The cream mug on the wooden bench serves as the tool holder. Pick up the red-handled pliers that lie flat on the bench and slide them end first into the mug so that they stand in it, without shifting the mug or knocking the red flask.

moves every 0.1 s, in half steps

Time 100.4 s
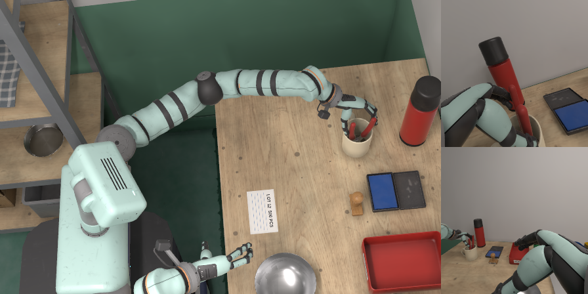C562 R473852366522565573598486483081t513490603i518589604m503590605e413839269 L560901463522588459405510470064t514499604i517420606m503424606e458887491

L494474506t499508500i500491499m500490500
L489454513t499512499i501487496m500487500
L485434520i500492497
L482422524i500497499
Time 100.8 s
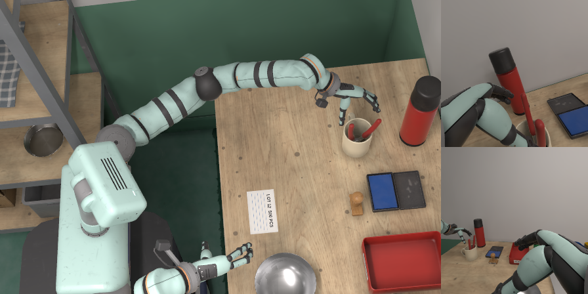C562 R473852366522565573598486483081t513490603i518589604m503590605e413839269 L558890467522588459405510470081t513510603i518408603m503411606e458882492

L485418522i500501501
L486422519i500503502
L487434515
L490448512
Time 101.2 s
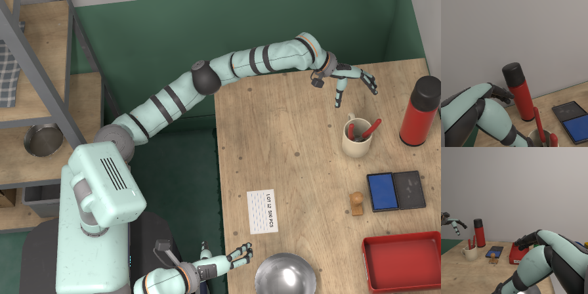C562 R473852366522565573598486483081t513490603i518589604m503590605e413839269 L555876471522588459405510470081t512511603i518411604m503411606e458874491

L494468506
hold
hold
hold
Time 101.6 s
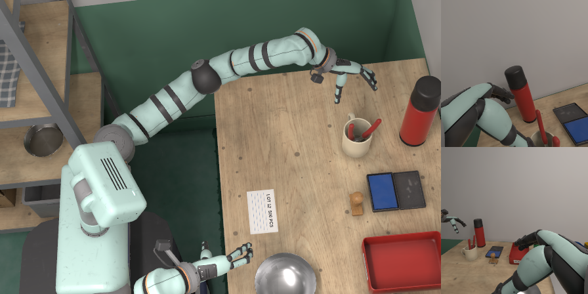C562 R473852366522565573598486483081t513490603i518589604m503590605e414839269 L555873472522588459405510470081t512511603i518411604m503411606e458872490

hold
hold
hold
hold
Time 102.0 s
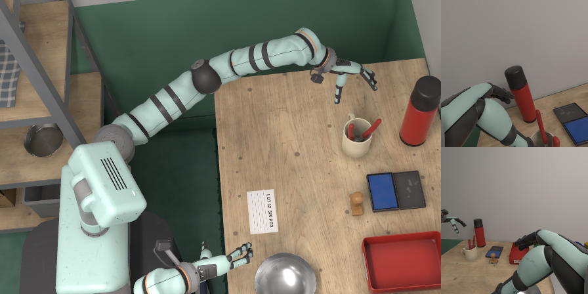C562 R473852366522565573598486483081t513490603i518589604m503590605e413839269 L555873472522588459405510470081t512511603i518411604m503411606e458872490

hold
hold
hold
hold
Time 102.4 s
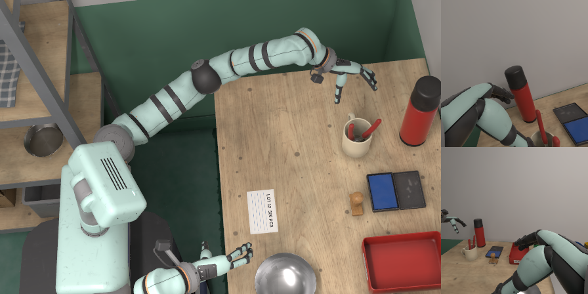C562 R473852366522565573598486483081t513490603i518589604m503590605e413839269 L555873472522588459405510470081t512511603i518411604m503411606e458872490

done
